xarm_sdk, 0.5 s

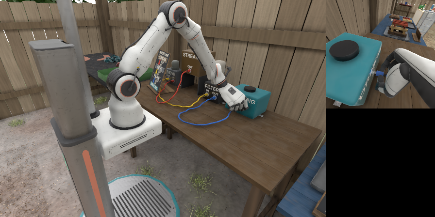R 718 -187 45, 43 5 -90, -7 -99 -9, 3, tips 22 50 154, 26 83 156, 9 65 88, -15 62 79, -32 60 72. Base. Camera -252 -659 579, 55 69 -48, 78 -63 -1
arm.set_servo_cartesian([718.3, -186.8, 44.9, -174.3, -25.3, -6.3])
arm.set_gripper_position(17)
arm.move_thumb(22.3, 49.8, 153.5)
arm.move_index(25.9, 83.0, 155.7)
arm.move_middle(8.9, 64.7, 88.2)
arm.move_ring(-14.6, 61.6, 79.1)
arm.move_little(-31.5, 59.9, 71.8)
base.move(0.0, 0.0, 0.0)

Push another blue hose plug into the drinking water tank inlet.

arm.set_servo_cartesian([724.6, -186.3, 47.6, -174.4, -25.6, -7.3])
arm.set_gripper_position(0)
arm.move_thumb(26.4, 70.2, 144.1)
arm.move_index(29.6, 64.0, 145.3)
arm.move_middle(8.9, 63.7, 89.2)
arm.move_ring(-14.8, 61.8, 79.0)
arm.move_little(-30.9, 59.7, 71.0)
base.move(0.0, 0.2, 0.0)
